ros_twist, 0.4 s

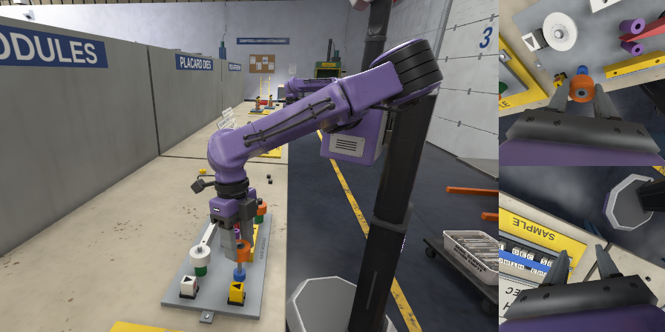R 459 -240 1032, 0 0 -100, -90 43 0, 50. L 109 629 954, -15 1 -99, -3 -100 0, 44. Base. Camera -170 977 1307, 56 -75 -35, -80 -60 2

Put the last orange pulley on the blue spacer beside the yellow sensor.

right_twist: {linear: {x: 0.000, y: 0.000, z: 0.000}, angular: {x: 0.00, y: 0.00, z: 0.00}}
right_gripper: {position: 0.050}
left_twist: {linear: {x: -0.001, y: 0.000, z: -0.023}, angular: {x: 0.00, y: 0.00, z: 0.00}}
left_gripper: {position: 0.034}
cmd_vel: {linear: {x: 0.000, y: 0.000}, angular: {z: 0.000}}
